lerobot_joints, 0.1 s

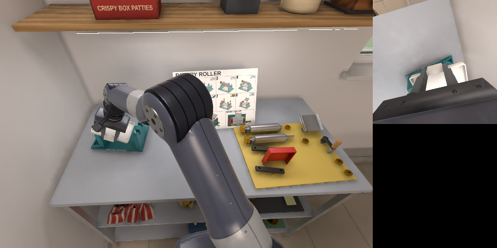R joints -38 47 63 20 55 -145, 502 432 167, 4 39 -92, 10 91 40, 39. Torso joints 551. Base. Head -3 46. Camera 21 151 718, 69 -3 -72, -5 -100 0
{"j1.pos": -38.4, "j2.pos": 47.2, "j3.pos": 62.9, "j4.pos": 20.4, "j5.pos": 54.9, "j6.pos": -145.0, "grip.pos": 35, "t1.pos": 551.4, "forward.pos": 0.0, "left.pos": 0.0, "turn_left.pos": 0.0, "pan.pos": -2.7, "tilt.pos": 46.0}

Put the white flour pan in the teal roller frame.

{"j1.pos": -38.4, "j2.pos": 49.6, "j3.pos": 62.9, "j4.pos": 20.5, "j5.pos": 52.9, "j6.pos": -145.7, "grip.pos": 0, "t1.pos": 551.3, "forward.pos": 0.0, "left.pos": 0.1, "turn_left.pos": 0.0, "pan.pos": -2.7, "tilt.pos": 46.0}
